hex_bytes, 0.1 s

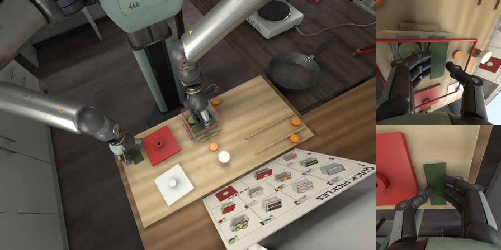R -307 732 246, 0 100 1, -87 0 -49, 23, tips 0 -22 145, 23 19 146, 0 19 146, -23 19 147. L -5 688 347, 18 92 -36, 41 -40 -82, 30, tips 0 24 145, 23 -23 146, 0 -23 147, -23 -23 146. Base. Camera 761, -9 90 44, 99 10 0

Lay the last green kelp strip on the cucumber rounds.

8027D674C7EF803839F0180080080080080080080080080080080080082685B76281081D7D0C30800800800800800800800800800800800800800800800
